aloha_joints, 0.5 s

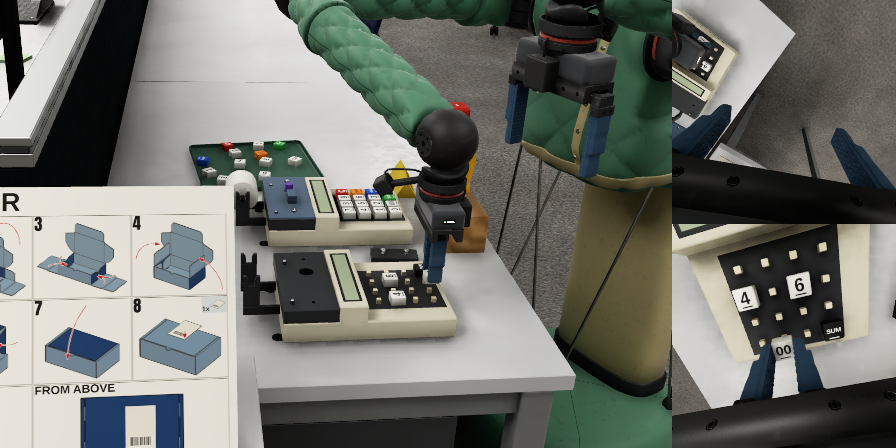R joints 96 4 -104 93 -85 77 113, 677 242 77, 0 0 -100, -42 -91 1, 21. L joints 110 67 -91 103 -79 105 -142, 715 467 354, 0 0 -100, 0 100 0, 110. Torso joints 524. Base. Camera 1479 1145 711, -51 -74 -43, -84 55 5
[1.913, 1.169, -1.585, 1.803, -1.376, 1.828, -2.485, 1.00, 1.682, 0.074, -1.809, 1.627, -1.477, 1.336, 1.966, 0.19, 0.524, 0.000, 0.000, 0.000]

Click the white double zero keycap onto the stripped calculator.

[1.913, 1.169, -1.585, 1.803, -1.376, 1.828, -2.484, 1.00, 1.680, 0.077, -1.810, 1.628, -1.479, 1.335, 1.965, 0.00, 0.523, 0.000, 0.000, -0.001]
